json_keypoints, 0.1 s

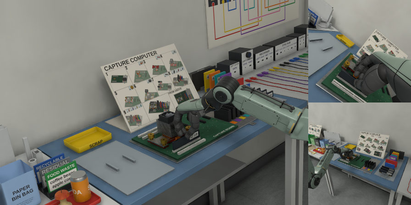R 583 143 866, 25 1 -97, 97 4 25, 6, tips 22 46 147, 33 71 149, 12 71 149, -13 51 67. Base. Camera -389 1008 1493, 74 -56 -36, -64 -76 -11
{"arm": {"points": [552.3, 142.1, 982.1, 570.2, 142.9, 862.7, 595.2, 144.1, 869.3], "thumb": [21.8, 46.1, 146.8], "index": [33.1, 71.1, 148.9], "middle": [12.5, 70.9, 148.9], "ring": [-13.5, 51.4, 67.1]}, "base": [0.0, 0.0, 0.000]}

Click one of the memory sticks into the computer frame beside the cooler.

{"arm": {"points": [552.5, 142.2, 987.0, 570.3, 143.0, 867.7, 595.2, 144.1, 874.2], "thumb": [22.1, 46.9, 146.3], "index": [33.3, 72.0, 148.8], "middle": [12.6, 71.7, 148.8], "ring": [-13.4, 50.5, 67.6]}, "base": [-0.1, 0.0, 0.000]}
